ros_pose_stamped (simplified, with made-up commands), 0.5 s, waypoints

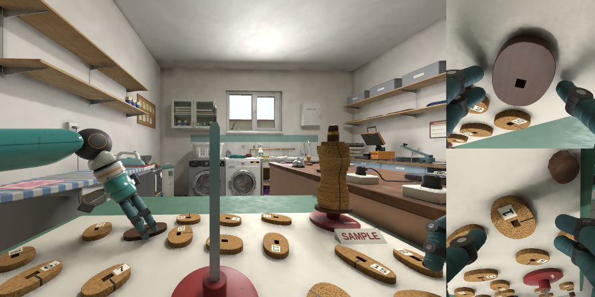R 382 -311 67, 4 45 -89, -95 29 10, 66, tips 0 -43 146, 12 41 147, -12 41 147. L 609 197 31, 21 -39 -90, 77 63 -9, 70, tips 0 44 145, 12 -43 147, -12 -43 147. Base. Head -1 0. Camera 192 -2 231, 100 -2 0, -2 -100 0
right_pose: {position: {x: 0.3822, y: -0.3113, z: 0.0669}, orientation: {x: -0.571, y: 0.787, z: 0.175, w: 0.154}}
right_gripper: {position: 0.0664}
right_thumb: {thumb_x: 0.0000, thumb_y: -0.0425, thumb_z: 0.1457}
right_index: {index_x: 0.0115, index_y: 0.0410, index_z: 0.1467}
right_middle: {middle_x: -0.0115, middle_y: 0.0410, middle_z: 0.1467}
left_pose: {position: {x: 0.6093, y: 0.1967, z: 0.0309}, orientation: {x: 0.410, y: 0.883, z: -0.135, w: 0.184}}
left_gripper: {position: 0.0697}
left_thumb: {thumb_x: 0.0000, thumb_y: 0.0438, thumb_z: 0.1451}
left_index: {index_x: 0.0115, index_y: -0.0431, index_z: 0.1466}
left_middle: {middle_x: -0.0115, middle_y: -0.0428, middle_z: 0.1466}
base: {forward: 0.0000, left: 0.0000, turn_left: 0.000}
head: {pan: -0.020, tilt: 0.000}

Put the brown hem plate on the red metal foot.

right_pose: {position: {x: 0.3821, y: -0.3113, z: 0.0670}, orientation: {x: -0.571, y: 0.787, z: 0.174, w: 0.154}}
right_gripper: {position: 0.0666}
right_thumb: {thumb_x: 0.0000, thumb_y: -0.0429, thumb_z: 0.1458}
right_index: {index_x: 0.0115, index_y: 0.0413, index_z: 0.1468}
right_middle: {middle_x: -0.0115, middle_y: 0.0414, middle_z: 0.1468}
left_pose: {position: {x: 0.6090, y: 0.1967, z: 0.0268}, orientation: {x: 0.408, y: 0.883, z: -0.136, w: 0.186}}
left_gripper: {position: 0.0552}
left_thumb: {thumb_x: 0.0000, thumb_y: 0.0346, thumb_z: 0.1453}
left_index: {index_x: 0.0115, index_y: -0.0341, index_z: 0.1466}
left_middle: {middle_x: -0.0115, middle_y: -0.0338, middle_z: 0.1466}
base: {forward: -0.0002, left: 0.0002, turn_left: 0.000}
head: {pan: -0.020, tilt: -0.001}
